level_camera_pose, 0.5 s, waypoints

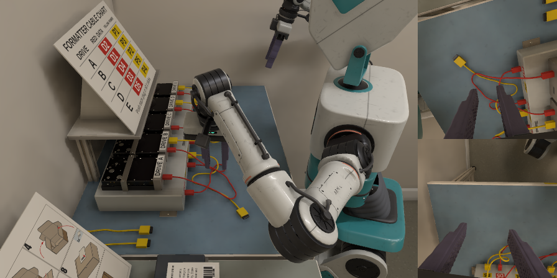R 235 510 1212, -26 97 4, -14 0 -99, 70. L 11 534 617, 4 97 26, -99 1 12, 32. Base. Camera 722, -1 60 80, 100 1 0
R559628553474597504486500401070 L503634404504597526401501512032 B500500500

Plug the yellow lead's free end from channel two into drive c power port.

L508638404520596517436500577032
